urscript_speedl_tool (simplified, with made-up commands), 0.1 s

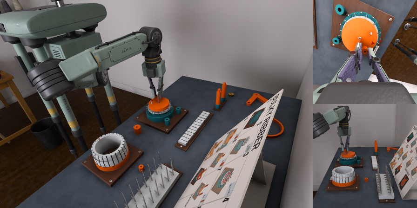R -44 412 701, 0 100 0, -95 0 30, 14. Base. Camera 516, -6 55 83, 99 11 0

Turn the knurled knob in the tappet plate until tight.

speedl(in_tool([0.000, 0.000, 0.000, 0.00, 0.00, 0.00]), a=5)
rq_move(204)
set_base([0.000, 0.000, 0.00])
